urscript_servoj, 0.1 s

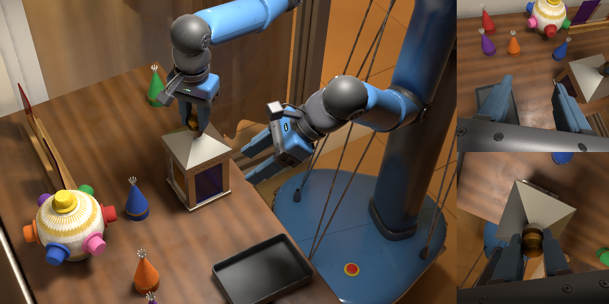R joints -37 45 66 0 -111 167, 550 145 225, 0 0 -100, 77 -64 0, 29. L joints 30 0 134 28 -96 151, 487 333 274, 69 -14 -71, -19 -98 0, 56. Torso joints 778. Base. Camera 760 1116 1233, -19 -64 -75, -96 28 0
servoj([-0.6520, 0.7834, 1.1478, 0.0046, -1.9293, 2.9201]) # right
rq_move(177) # right
servoj([0.5301, 0.0019, 2.3312, 0.4911, -1.6776, 2.6394]) # left
rq_move(103) # left
set_torso([0.778])
set_base([0.000, 0.000, 0.0000])

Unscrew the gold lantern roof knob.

servoj([-0.6518, 0.7813, 1.1515, 0.0044, -1.9317, 2.7192]) # right
rq_move(255) # right
set_base([0.000, 0.000, -0.0001])
